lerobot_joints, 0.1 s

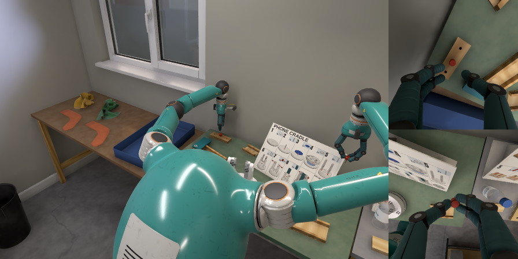R joints 130 86 -77 91 -73 104 -66, 531 -339 243, 1 0 -100, 20 -98 0, 7, tips 0 -12 145, 12 12 146, -12 12 147. L joints 106 57 -55 57 -100 100 -130, 667 299 90, 0 1 -100, -89 -46 0, 31, tips 0 24 146, 12 -24 147, -12 -23 146. Torso joints 327. Base. Camera -442 -361 855, 68 52 -52, 60 -80 -2
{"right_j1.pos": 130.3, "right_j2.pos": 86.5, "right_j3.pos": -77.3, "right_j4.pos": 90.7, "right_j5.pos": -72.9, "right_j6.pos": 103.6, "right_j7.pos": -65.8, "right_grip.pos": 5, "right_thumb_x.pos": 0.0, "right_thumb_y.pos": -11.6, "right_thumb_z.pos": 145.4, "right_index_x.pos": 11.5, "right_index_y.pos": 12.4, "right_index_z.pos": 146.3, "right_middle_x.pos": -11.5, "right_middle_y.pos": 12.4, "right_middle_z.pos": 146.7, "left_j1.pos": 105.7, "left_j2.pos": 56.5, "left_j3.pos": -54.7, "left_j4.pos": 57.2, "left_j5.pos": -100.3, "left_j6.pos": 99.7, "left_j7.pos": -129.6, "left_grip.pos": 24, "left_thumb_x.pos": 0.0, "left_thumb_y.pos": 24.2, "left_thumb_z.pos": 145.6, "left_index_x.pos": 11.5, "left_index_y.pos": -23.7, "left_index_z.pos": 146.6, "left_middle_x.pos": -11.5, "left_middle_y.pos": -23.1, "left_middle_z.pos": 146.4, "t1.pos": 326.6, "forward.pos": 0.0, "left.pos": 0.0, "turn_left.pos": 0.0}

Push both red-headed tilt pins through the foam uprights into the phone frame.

{"right_j1.pos": 130.3, "right_j2.pos": 86.5, "right_j3.pos": -77.3, "right_j4.pos": 90.7, "right_j5.pos": -72.9, "right_j6.pos": 103.6, "right_j7.pos": -65.8, "right_grip.pos": 0, "right_thumb_x.pos": 0.0, "right_thumb_y.pos": 2.6, "right_thumb_z.pos": 139.3, "right_index_x.pos": 11.5, "right_index_y.pos": 0.8, "right_index_z.pos": 141.5, "right_middle_x.pos": -11.5, "right_middle_y.pos": 0.3, "right_middle_z.pos": 141.8, "left_j1.pos": 105.2, "left_j2.pos": 56.4, "left_j3.pos": -54.7, "left_j4.pos": 57.3, "left_j5.pos": -100.3, "left_j6.pos": 99.2, "left_j7.pos": -129.6, "left_grip.pos": 24, "left_thumb_x.pos": 0.0, "left_thumb_y.pos": 24.2, "left_thumb_z.pos": 145.6, "left_index_x.pos": 11.5, "left_index_y.pos": -23.8, "left_index_z.pos": 146.6, "left_middle_x.pos": -11.5, "left_middle_y.pos": -23.0, "left_middle_z.pos": 146.4, "t1.pos": 326.6, "forward.pos": 0.0, "left.pos": 0.1, "turn_left.pos": 0.0}
